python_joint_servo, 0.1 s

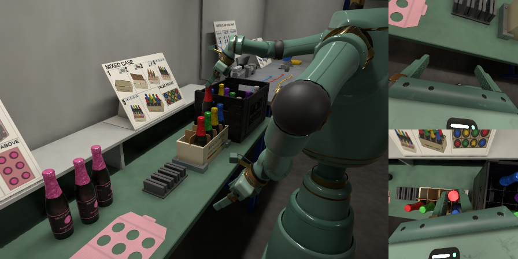R joints 78 24 -75 99 79 -97 -95, 561 -51 314, 52 15 -84, 27 -96 0, 28. L joints 53 82 -122 127 -15 -58 -49, 280 369 84, 64 0 -77, 0 -100 1, 110. Torso joints 402. Base. Camera 41 994 610, 45 -79 -41, -87 -50 1
right.servo_j([1.365, 0.422, -1.317, 1.720, 1.377, -1.685, -1.663])
right.gripper.move(0.028)
left.servo_j([0.930, 1.425, -2.123, 2.211, -0.253, -1.011, -0.855])
left.gripper.move(0.110)
torso.move(0.402)
base.move(0.000, 0.000, 0.000)

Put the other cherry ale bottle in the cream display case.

right.servo_j([1.299, 0.426, -1.339, 1.701, 1.284, -1.615, -1.694])
right.gripper.move(0.022)
left.servo_j([0.929, 1.425, -2.123, 2.211, -0.255, -1.011, -0.853])
